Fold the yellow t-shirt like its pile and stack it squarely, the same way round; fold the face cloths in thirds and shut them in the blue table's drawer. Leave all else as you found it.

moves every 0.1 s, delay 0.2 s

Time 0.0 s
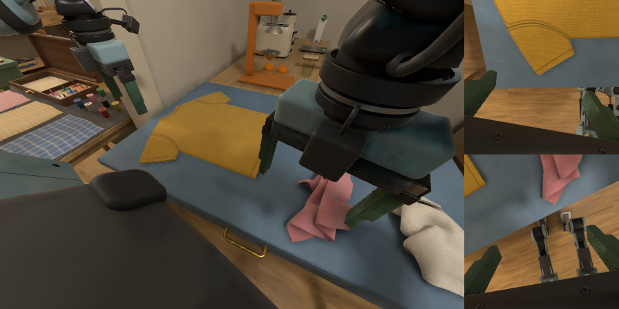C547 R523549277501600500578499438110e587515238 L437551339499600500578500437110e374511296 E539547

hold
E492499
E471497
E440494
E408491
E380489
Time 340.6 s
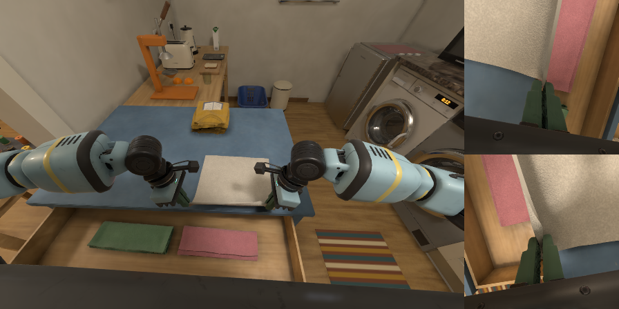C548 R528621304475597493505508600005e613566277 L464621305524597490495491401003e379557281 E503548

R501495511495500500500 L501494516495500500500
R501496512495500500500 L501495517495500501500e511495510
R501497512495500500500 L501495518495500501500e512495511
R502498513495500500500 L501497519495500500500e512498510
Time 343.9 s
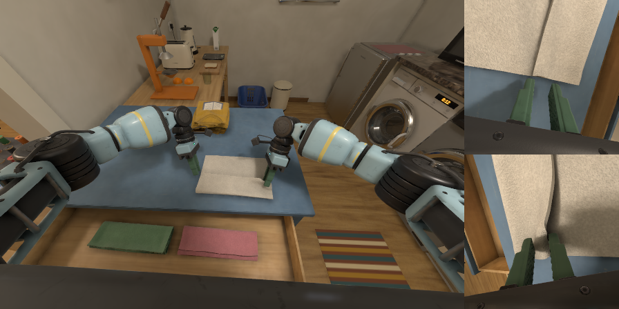C548 R530628328476588458504544590019e590568290 L466629339520588456496456410020e414562300 E503548

R503499513510499495504 L502500509511502504504
R503500513508499496500 L502500509509501504500
R503500514507499496505 L503499509507501503500
R502500514506499496500 L504499509506501503500
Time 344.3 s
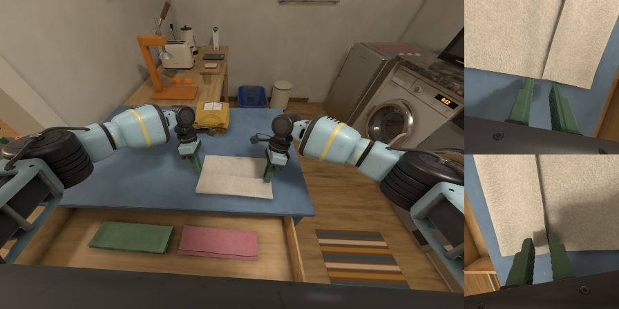C548 R531628333483594472505529596019e591565290 L467629342515594470495471404024e412560300 E503548

R502500514505499496506 L504499509505500504500
R502500514505499496500 L503500509505500504500
R502500514505500496505 L504499510505501503506
R502497517504500496500 L505497513504501503500
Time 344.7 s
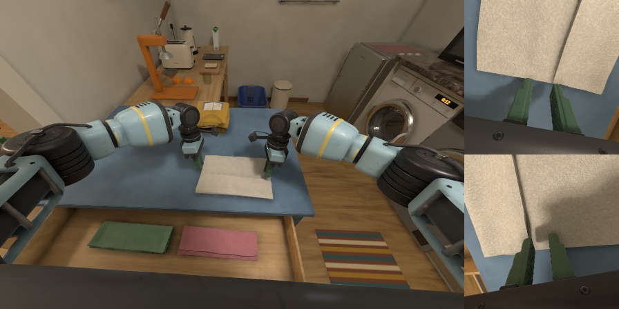C548 R532628339489597480504520598024e588564292 L469629346509597479496480402024e414558300 E503548

R502494519503500496503 L505495517503502503504
R503493521502501496500 L506494518503502503500
R503494520502501497500 L506494518503501503500
R501498518501500498500 L504500517502501503500
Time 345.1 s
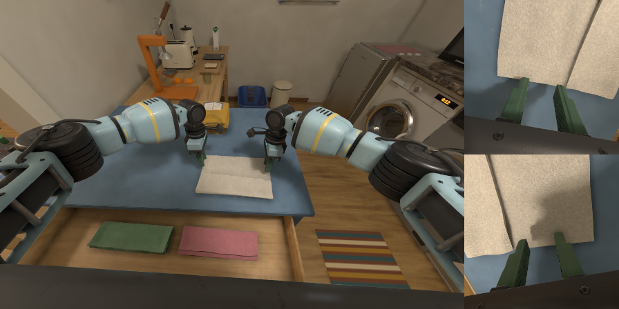C548 R533626347495599486505514599032e583561294 L470628352504599485494485401033e420557302 E503548

R501505516500500498500 L503506515
R501509516 L503509515500501501500
R501508514501501499500 L502508514
R500504508 L502505508
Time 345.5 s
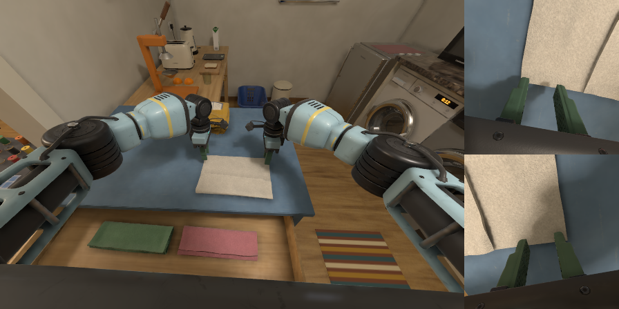C548 R534626355498599487507513599032e574560296 L472628359500599487493487401033e430557304 E503548

R500501503500500499500
hold
hold
R500502500 L500502500
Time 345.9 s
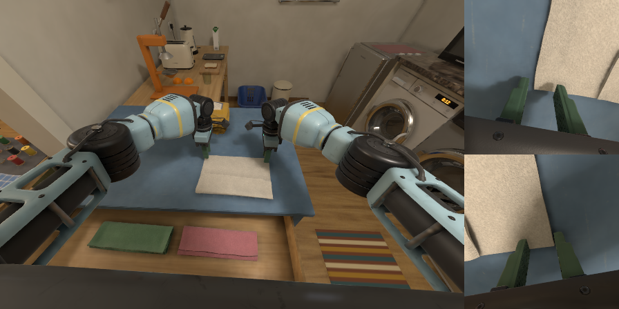C548 R534628359499599488507512599032e566561296 L473630363500599487493487401033e438558303 E503548

R500504500 L500504500
R500505500 L500506500
R500505500 L500505500
R500505500 L500504500
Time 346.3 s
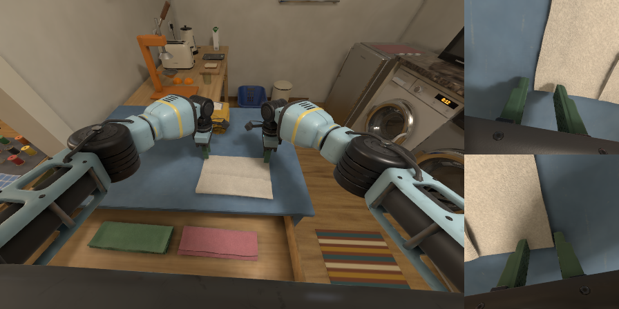C548 R534629359500599488507512599032e566561296 L473631363500599487493487401033e438559303 E503548

R500504500 L500504500
R500504500 L500505500
R500505500500500500496 L500505500500500500495
R500503499 L500503499
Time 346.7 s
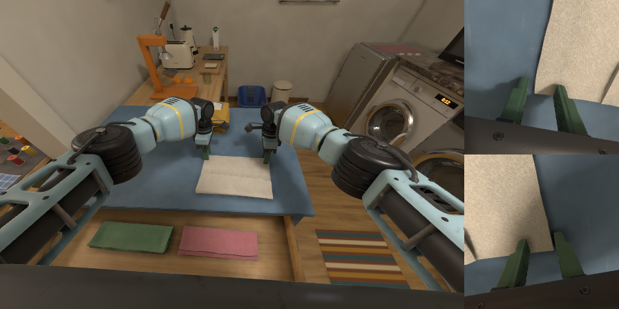C548 R534631359500599488507512599032e565562296 L473633363500599487493487401033e439560303 E503548

R500501498500500500492 L500501498500500500496
R500501497 L499500498
R500500498500500500494 L499500498500500501494
R500500498
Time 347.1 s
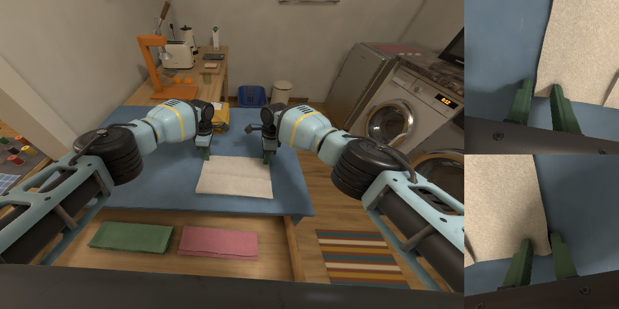C548 R534632359500599488507512599024e565563296 L473634363500599487493487401024e439561303 E503548

R500500498500500500496 L500500498500500500496
L500500498
R500500498500500500496 L500500498500500500496
R500500498 L500500498
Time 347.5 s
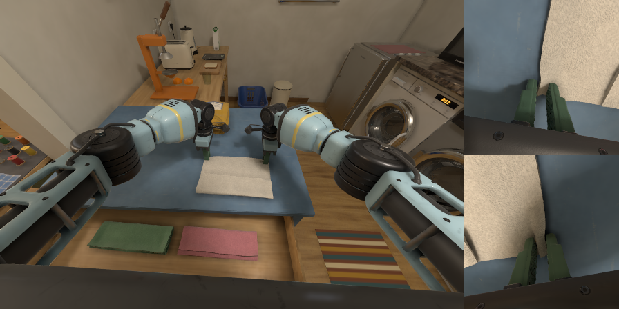C548 R534632358500599488507512599014e567563296 L473634362499599487493487401014e437561303 E503548

R500501498500500500497 L500500498500500500497
R500501498e504497501 L500500498e496496501
R500500498 L500501498
R500500498 L500500498500500500495
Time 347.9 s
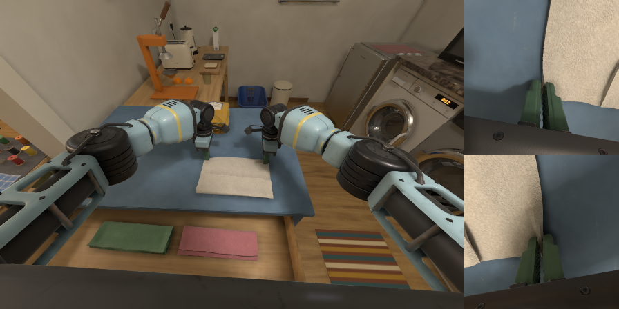C548 R534632357500599488507512599006e569563296 L473634361499599488493488401005e435560303 E503548

L500500498
R500500499
L499500499
R500500499
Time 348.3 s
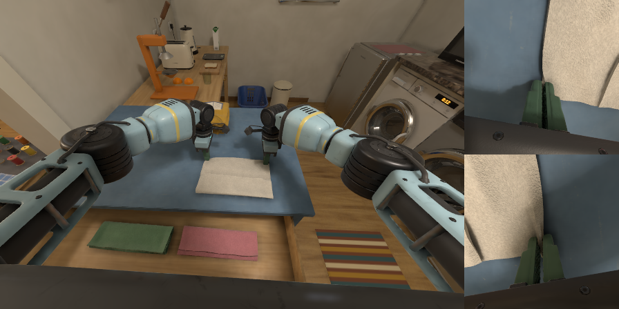C548 R534631356500599488507512599006e570562296 L473634360499599488493488401003e434559303 E503548

L500499499
hold
hold
hold
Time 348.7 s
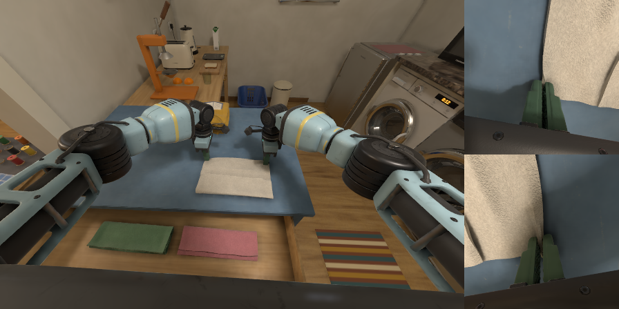C548 R534631356500599488507512599006e571562296 L473634360499599488493488401003e433559303 E503548

hold
R500495499501500500500 L500495499501500500500
R500490498503500500500 L500490498502500500500
R500488498503500500500 L499488497503500500500
R500489498503500500500 L500488496503500500500
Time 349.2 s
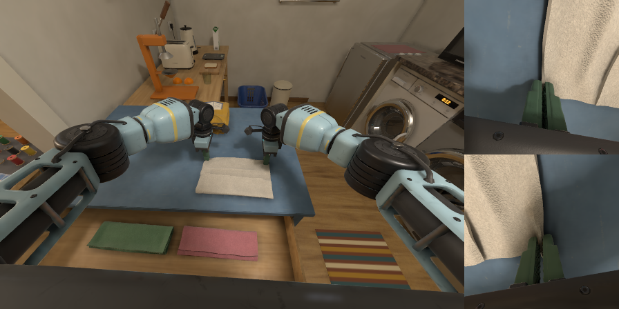C548 R534630355500599489507511599006e572562296 L473632359499599489493489401003e432558303 E503548

R499490496504500500500 L500489496504500499500
R500490494505500500500 L499490494505500499500
R499489493505500500500 L499490492505500500500
R499489492505500500500 L499489492504500500500
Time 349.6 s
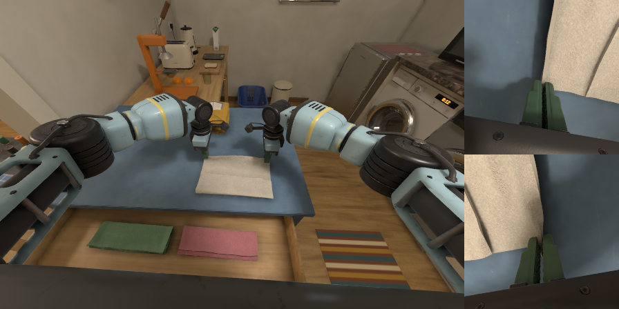C548 R533625354500600495507505600006e579559295 L473627358500600495493495400003e425555303 E503548

R499491490505500500500 L499491491504500500500
R500492489505500499500 L500492490505500500500
R499492489504500499500 L499493489505500500500
R499492489504500500500 L499492489505500499500
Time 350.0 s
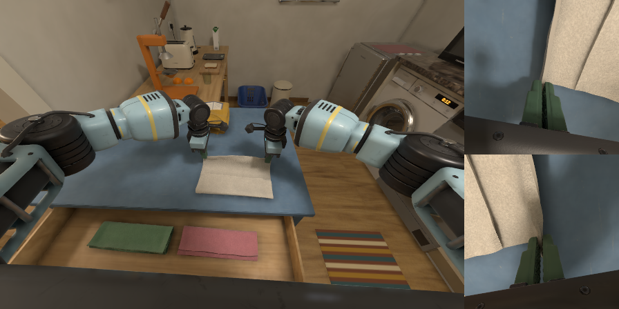C548 R533621350500600503507497600006e587557293 L472623354500600502493502400003e417552302 E503548

R499494488505500500500 L499494488505500499500e485492496
R499494487505500500500 L499495488505500500500
R499495486505500500500 L499495487505500500500
R499495486505500500500e512494495 L499496487505500500500
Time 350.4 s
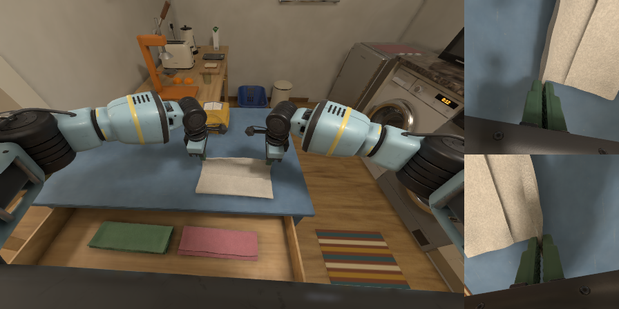C548 R533618345501599511507489599006e593556291 L472620349501599510493510401002e410549300 E503548

R499497486505500500500 L498497486505500500500
R499498486505500500500 L499498486505500500500
R499500484504500499500 L499500486505500500500
R498498485505500499500 L499499487505500500500
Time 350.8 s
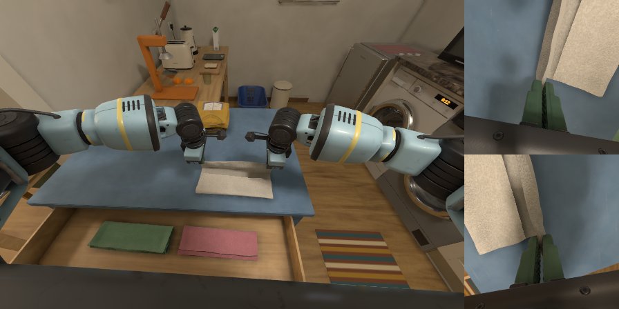C548 R532616339500598519507481598006e598554289 L471618343501598519493519402002e404548298 E503548

R499499486505500500500 L498500487505500500500
R499501486505500500500 L499502487505500500500
R499503486505500500500 L499503487505500500500
R499503487505500499500 L499503487505500500500
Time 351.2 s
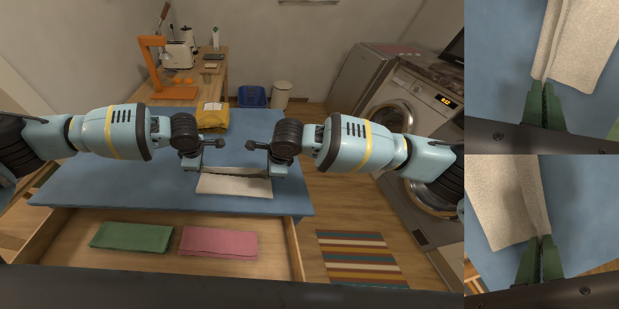C548 R532616332501597526507474596006e602555287 L471618337501596526493526404002e400547296 E503548

R499503488505500499500 L499503488505500500500
R499504488505500500500 L499505489505500500500
R499505488505500500500 L499506490505500500500
R499506488505500499500 L499506490505500500500
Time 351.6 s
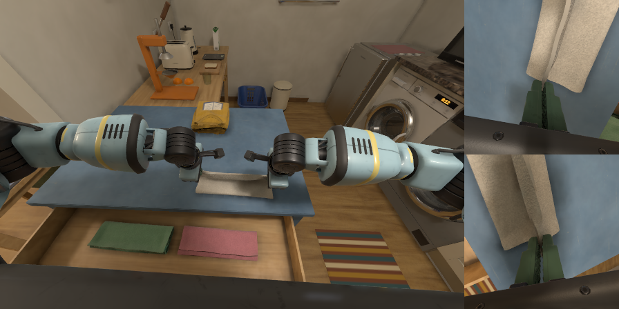C548 R531617326502594534507466594006e604556286 L471619332501594534493534406002e397549295 E503548

R499509488507500499500 L498509488507500499500
R499513487510500499500e502508498 L498513488509500499500e497509497
R499515489511500499500 L499515491510500500500
R499515493510500500500 L500515494510500500500
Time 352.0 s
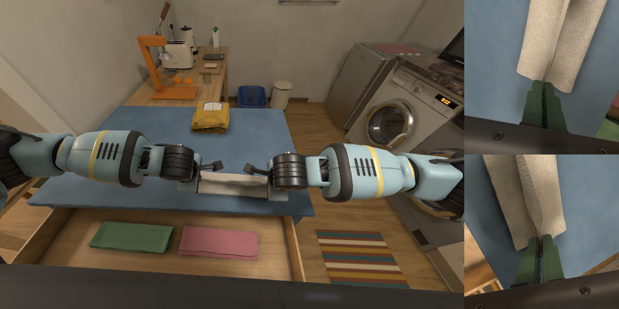C548 R531621321502590543507457590006e606559285 L470623327502590543493543410002e395551293 E503548

R500510497 L500510497506500500500
L500503499502500500500
hold
hold
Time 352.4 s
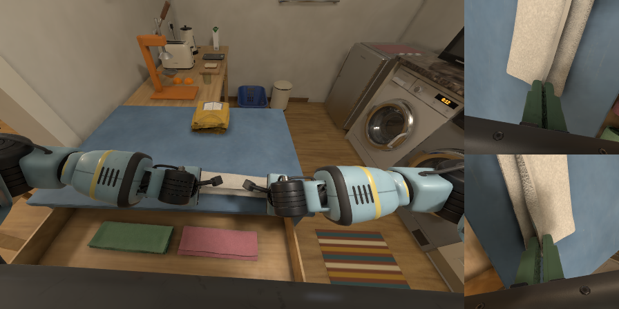C548 R531626318502585553507447585006e605563284 L470627324502585553493553415002e395556293 E503548

R500500500498500500503 L500500500498500500510
R500499500495500500508 L500499500495500500511
R500498500494500500500 L500499500494500500500
R500499499494500501506 L500500499494500500506
R499499499494500501500 L500499499494500500500
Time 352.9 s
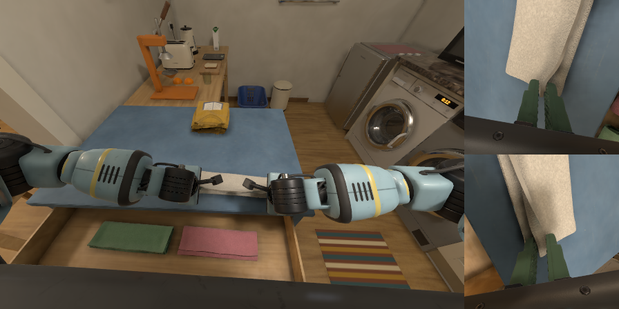C548 R531626318503587550507450587014e605563284 L470627324502587549493550413014e395555293 E503548

R500499499494500500500 L500499498493500500500
R500500495491500500500 L500499495491500500500
R499501491488499501504 L500500491488500501504
R499501489486500501500 L500501489487500501500
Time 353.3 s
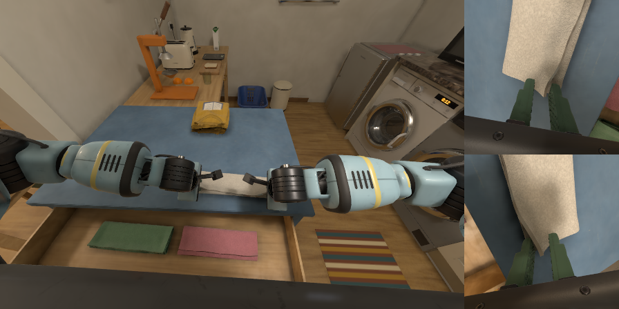C548 R531625318502591542507458591020e605561284 L470627324502591541493541409020e395554293 E503548

R500501489486500501500 L500501488487500500500e502495502
R499500490489500501500 L499500489489500500500
R499500490492500500503 L499500489491500501503
R499500490493500500500e499496501 L499500489493500501500
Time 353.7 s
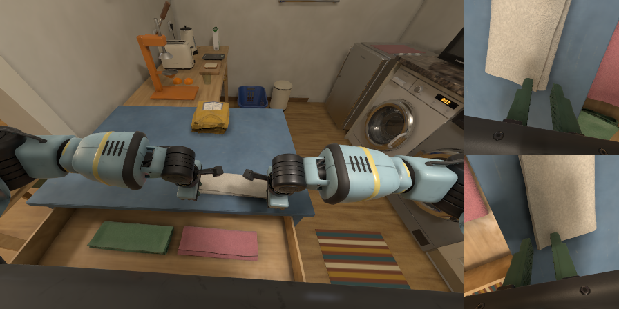C548 R531625313501597523507477597024e605560284 L470627319501597523493523403024e396552294 E503548

R499500490493500500500 L499500489493500500500
R499500491493500500500 L499500489493500500500
R499500491494501501504 L499500489494499500504
R501494496496505502500 L498494495495494499500
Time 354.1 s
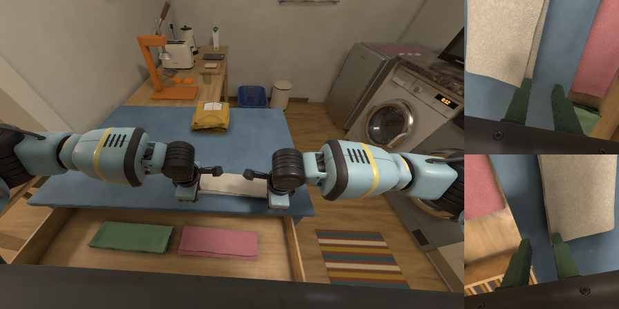C548 R530625309501599511507489599027e605559285 L470627315501599511493511401027e396551294 E503548

R504488501497510502503 L497488501496488498503
R504485503497512503500 L496485503497486498500
R504486504497513503500 L496486503497486497500
R504486504497513502500 L497486504498485497500
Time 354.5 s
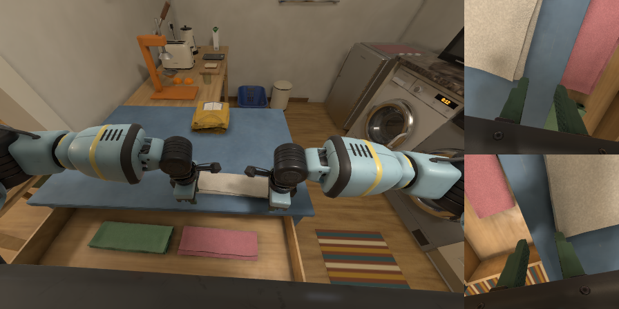C548 R531623307499600504515496599034e606559284 L469624312501600503502503400034e394551293 E503548

R504487504498512502500 L497487504498485498500
R503491505498514502500 L498491505497485498500
R502496506498516502503 L498496506497485498503
R501499506498517502500 L499499506498485498500
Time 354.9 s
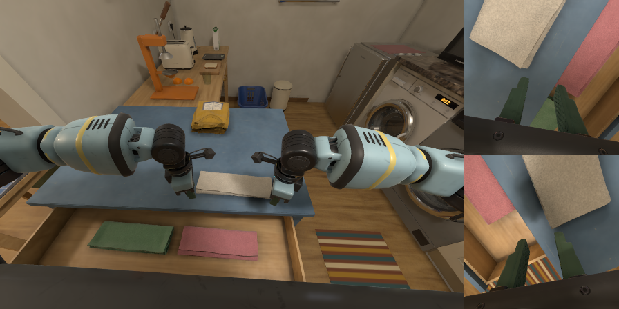C548 R532617308496600501532500595034e609557283 L467619314504600501522500402034e391549291 E503548

R501499506498516502500 L500499506498484499500e499498500
R502499506498516502500 L500499507498484499500e501498501
R502499506498517502500 L500499507498485498500e500499500
R502499507499517502500 L499499507498485498500
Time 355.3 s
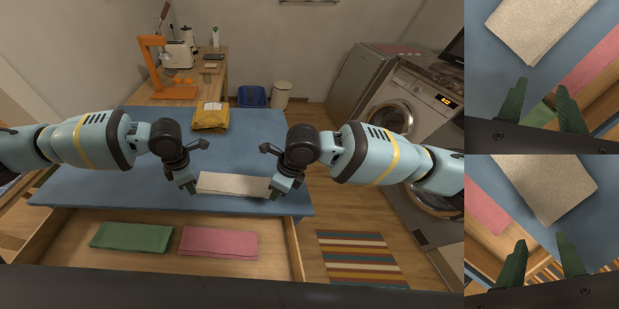C548 R533615311492600499556505583037e609558282 L467617316507600498547495412037e391549291 E503548

R501499507499516501500e502499499 L499499507498484499500
R501499507498516501500e501497500 L499499506498484499500
R501499506498517502500 L500499506498484498500
R502499506498517502500 L499499507498485498500
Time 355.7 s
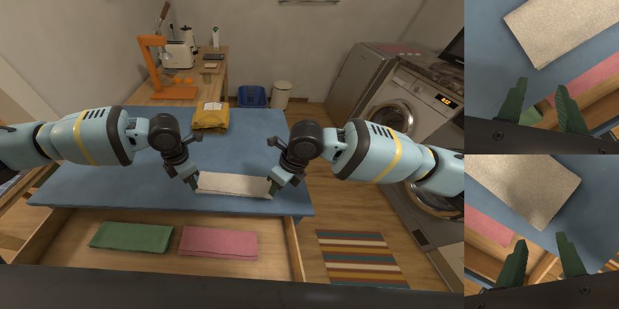C548 R534615314489599499575509566037e610558282 L466617320510599497567491426037e390549291 E503548

R502499506498516502500 L499499507498485498500
R501498507498516502500 L500498507498484498500
R501499507498516501503 L500498507498484499503
R502499507499517501500 L500499507498485499500
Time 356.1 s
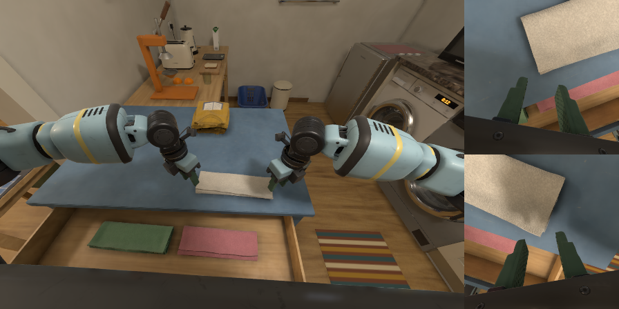C548 R535614317487599499588512547037e611558281 L466616322513599497580488442037e390550290 E503548

R502499507499517502500 L500499507498485498500
R501499506498516502500 L499499507498484498500
R501499506498516502500 L499499507498484499500
R502499507498517502500 L499499507498484499500
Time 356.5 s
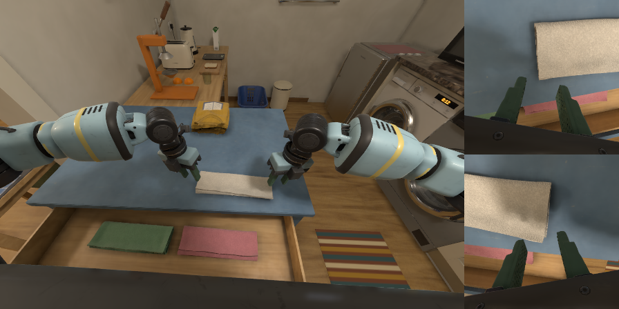C548 R535614320484599500597516519040e611559281 L466616326516599497593484466040e390550290 E503548

R502499507498516501500e501497500 L500499507498486498500e499497500
R501499504499509501500 L500499504499491499500e499497500
hold
hold
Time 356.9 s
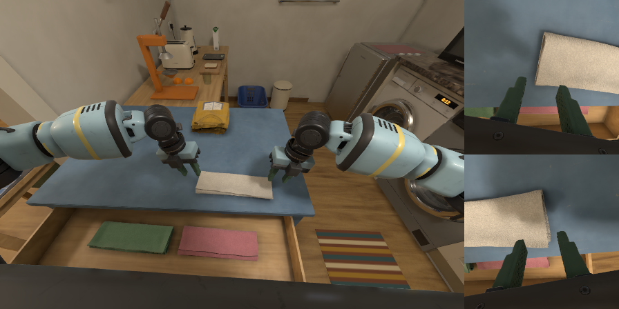C548 R536613323481598501598519494040e612559280 L466615329519598498598481489040e389550290 E503548

hold
R496511501 L503511502500501500500
R492522502500501499500 L507523503
R490526503 L509528503500501500500
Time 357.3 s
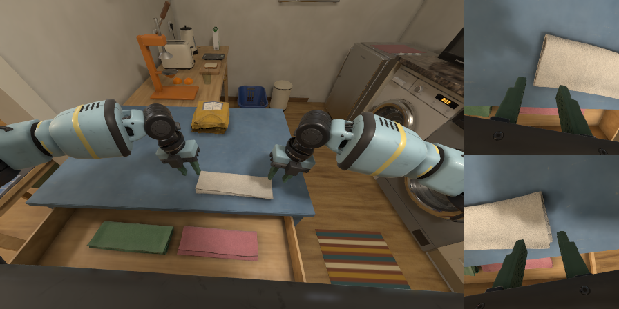C548 R536613323481598501598519492040e612559280 L466615329519598499598481492040e389550290 E503548

R490523503 L509525503
R494518501 L506518502
R497511500 L503511500
R499508500 L500508500
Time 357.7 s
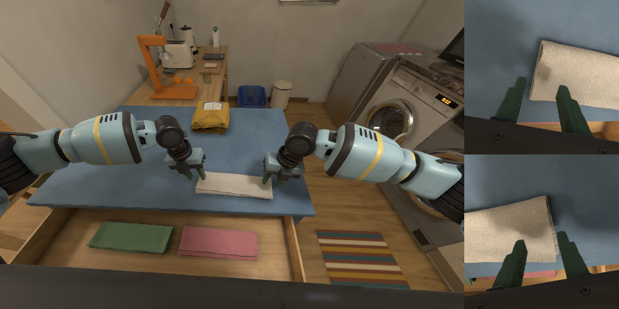C548 R532623324482598501598518491040e608564282 L469625330519598498598481491040e393555292 E503548

R499508500 L500508500
R499508500 L501508500
R499508500 L501508500
R499508500 L501507500
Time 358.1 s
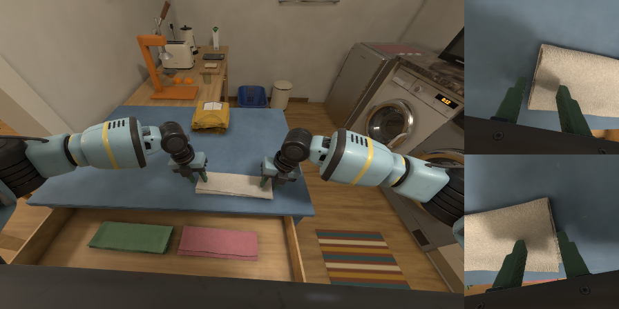C548 R531627324482598502598518491040e607566282 L470630330519598498598481491040e394558292 E503548

R499507500 L501507500
R500504500
R500503500500501501496 L500502500500500500496
R499503500500501502500 L501502500500500499500e500498500
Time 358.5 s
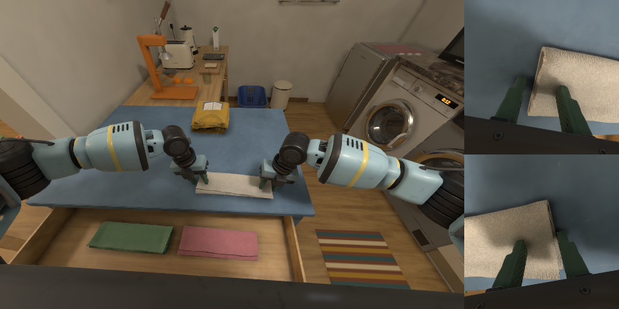C548 R531630325481598502598519491039e606568282 L470633330519598498598481491040e395560292 E503548

R499502500500500503495 L501501500500500497496
R498502500500500503500 L502501500499500496500
R498502500500500503496 L501502500499500497495
R498503500500500504500 L502502500500500497500
